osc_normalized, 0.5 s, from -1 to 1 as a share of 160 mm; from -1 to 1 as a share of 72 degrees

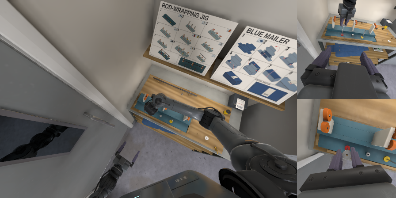R 438 -108 130, 27 -10 -96, -33 -94 0, 29. L 201 104 201, 60 -68 -42, -75 -66 0, 94. Base. Camera 213 -17 956, 34 -11 -93, -31 -95 0

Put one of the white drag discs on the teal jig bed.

[0.023, -0.007, -0.093, 0.000, 0.000, 0.000, 0.50, 0.000, 0.000, 0.000, 0.000, 0.000, 0.000, -1.00, 0.000, 0.000, 0.000]
